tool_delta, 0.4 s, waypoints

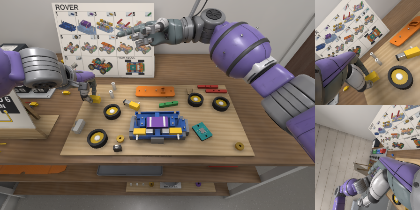R -61 158 363, -67 -20 -72, -73 35 59, 52, tips 15 1 124, 15 92 125, 7 44 75, -10 41 66. L -237 384 359, -9 100 0, -11 0 -99, 4, tips 15 -33 124, 15 -61 125, 6 -44 70, -10 -40 62. Base. Head 0 50. Camera 1252, 0 77 64, 100 0 0

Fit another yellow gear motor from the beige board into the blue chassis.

R499501502500500500499t500500500i500499500m500500500r500500499 L513504472499484533496t503474489i505525489m500500496r500499496 B500500500 E500500
